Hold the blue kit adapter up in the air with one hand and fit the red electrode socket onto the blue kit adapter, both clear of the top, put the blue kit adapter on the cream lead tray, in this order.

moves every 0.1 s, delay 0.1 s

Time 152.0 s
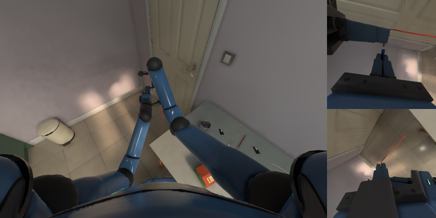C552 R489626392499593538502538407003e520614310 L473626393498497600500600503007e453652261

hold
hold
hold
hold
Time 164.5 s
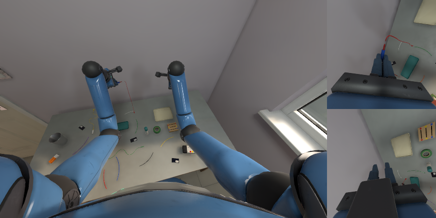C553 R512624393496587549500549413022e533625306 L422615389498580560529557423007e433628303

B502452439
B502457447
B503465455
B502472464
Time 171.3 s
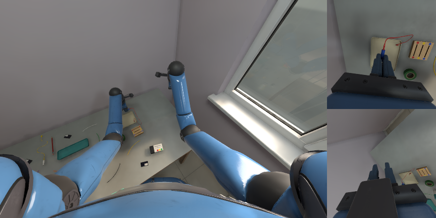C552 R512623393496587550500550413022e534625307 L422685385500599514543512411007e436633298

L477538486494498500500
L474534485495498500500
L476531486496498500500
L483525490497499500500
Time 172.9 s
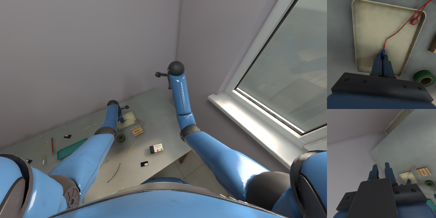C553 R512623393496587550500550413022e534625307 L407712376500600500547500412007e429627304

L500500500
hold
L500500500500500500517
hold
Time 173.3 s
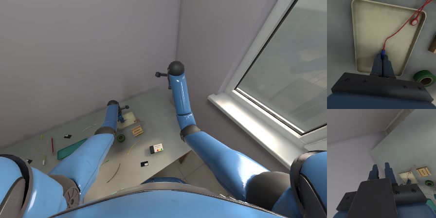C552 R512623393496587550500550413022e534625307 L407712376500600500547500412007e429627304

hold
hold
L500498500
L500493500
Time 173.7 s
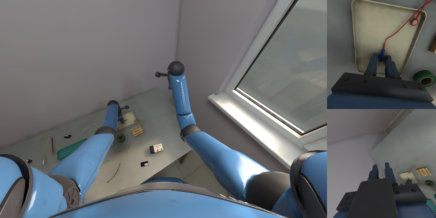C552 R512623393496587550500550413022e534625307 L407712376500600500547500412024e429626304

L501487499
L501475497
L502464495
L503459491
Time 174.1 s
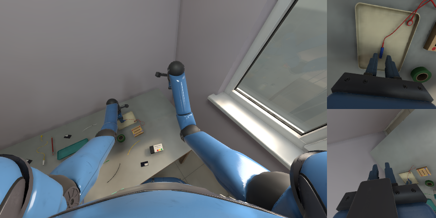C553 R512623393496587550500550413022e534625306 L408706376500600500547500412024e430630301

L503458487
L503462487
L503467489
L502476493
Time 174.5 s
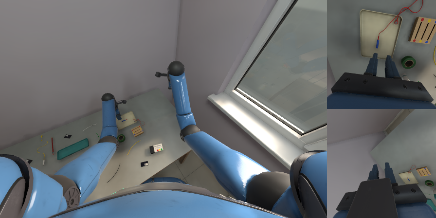C552 R512623393496587550500550413022e534625307 L409688371500600501547501412024e431635294

L501486496
L501494497
hold
L500499500
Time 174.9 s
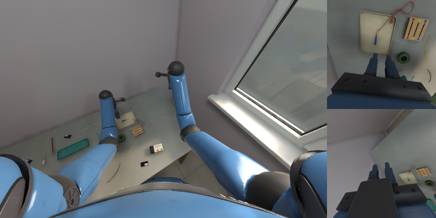C553 R512623393496587550500550413022e534625307 L410681369500600500547500412024e432636293

hold
hold
hold
hold
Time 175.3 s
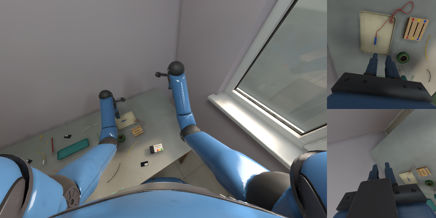C552 R512623393496587550500550413022e534625307 L410681369500600500547500412024e432636293

hold
hold
hold
hold
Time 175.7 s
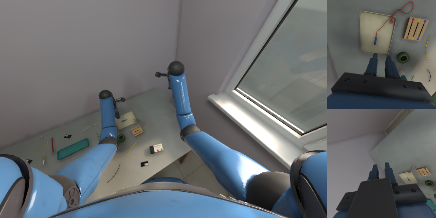C552 R512623393496587550500550413022e534625307 L410681369500600500547500412024e432636293

hold
hold
hold
hold
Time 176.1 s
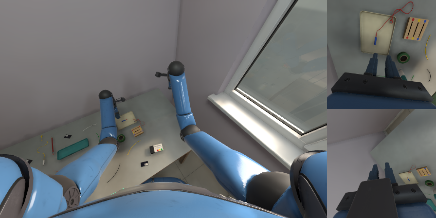C552 R512623393496587550500550413022e534625307 L410681369500600500547500412024e432636293

done
